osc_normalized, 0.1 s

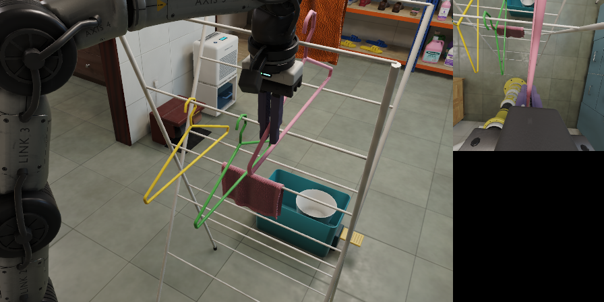R 387 -169 1162, 15 0 -99, 0 -100 0, 7. Camera -97 -366 1498, 70 41 -58, 52 -86 3

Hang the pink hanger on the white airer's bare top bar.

[-0.044, -0.003, -0.035, 0.003, 0.031, 0.000, 0.97]
